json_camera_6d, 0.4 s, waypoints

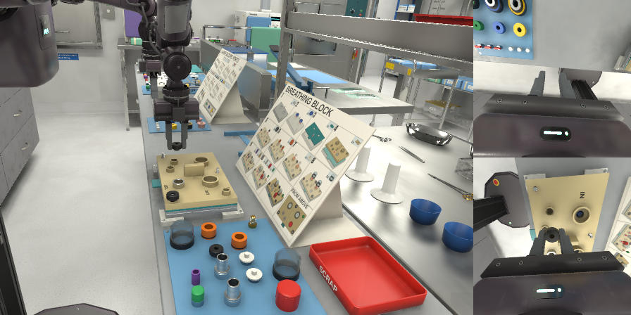R -160 -36 927, -6 92 40, 95 -7 29, 26. L -287 -222 1210, -5 91 40, 28 40 -87, 27. Base. Camera 1321, 6 -91 -40
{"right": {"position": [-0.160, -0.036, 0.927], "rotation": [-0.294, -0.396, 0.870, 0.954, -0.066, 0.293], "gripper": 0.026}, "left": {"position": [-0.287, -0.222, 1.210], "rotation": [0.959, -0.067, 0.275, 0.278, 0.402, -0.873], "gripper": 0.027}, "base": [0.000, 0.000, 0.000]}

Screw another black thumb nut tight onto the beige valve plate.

{"right": {"position": [-0.210, -0.063, 0.986], "rotation": [-0.552, -0.367, 0.748, 0.832, -0.182, 0.524], "gripper": 0.000}, "left": {"position": [-0.288, -0.222, 1.211], "rotation": [0.959, -0.067, 0.275, 0.278, 0.401, -0.873], "gripper": 0.027}, "base": [0.000, 0.000, 0.000]}
